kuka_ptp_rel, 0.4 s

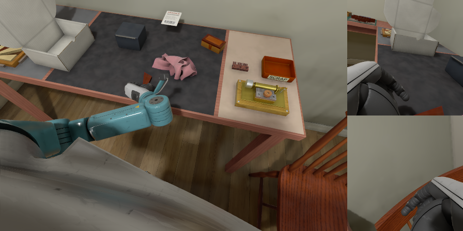R joints -20 128 -21 116 135 32 53, 520 -421 222, 58 58 -57, 71 -71 0, 24, tips 15 19 124, 15 74 125, 6 44 74. L joints 19 30 -46 111 -33 -111 161, 455 321 48, 77 25 -59, 31 -95 -1, 21, tips 15 -22 124, 15 -72 125, 7 -44 74. Torso joints 308. Base. Head 26 60. Camera 128 29 546, 45 22 -87, 44 -90 0

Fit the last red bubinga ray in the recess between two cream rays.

R: PTP_REL {A1 -0.06, A2 -0.01, A3 0.05, A4 -0.05, A5 0.00, A6 -0.02, A7 0.01}
R: GRIP(24.3)
L: PTP_REL {A1 0.17, A2 -0.61, A3 0.94, A4 -1.87, A5 -0.01, A6 1.66, A7 -0.16}
L: GRIP(20.7)
